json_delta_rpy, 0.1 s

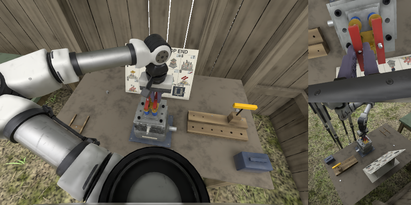R 576 -8 257, 0 0 -100, 16 99 0, 13. Base. Head 0 54. Camera 242 0 694, 59 0 -81, 0 -100 0

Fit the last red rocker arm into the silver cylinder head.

{"arm": {"position": {"x": 0.1, "y": 0.3, "z": -3.9}, "grip": 0.08}}
